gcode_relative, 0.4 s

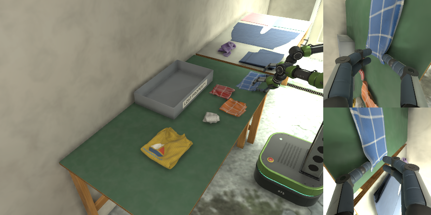R 384 -105 37, 82 6 -57, 57 -9 82, 25, tips 0 -21 146, 12 21 147, -12 20 146. L 386 107 36, 82 -6 -57, -57 -8 -81, 25, tips 0 21 146, 12 -20 147, -12 -21 147. Base. Camera 31 1598 1004, 48 -61 -62, -80 -59 -4

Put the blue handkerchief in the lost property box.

T1 G91 G1 X-14.4 Y-1.2 Z16.9 A0.4 B0.8 C-0.5 S25.0
T2 G91 G1 X-13.9 Y-1.6 Z16.9 A-1.1 B0.8 C0.8 S24.8
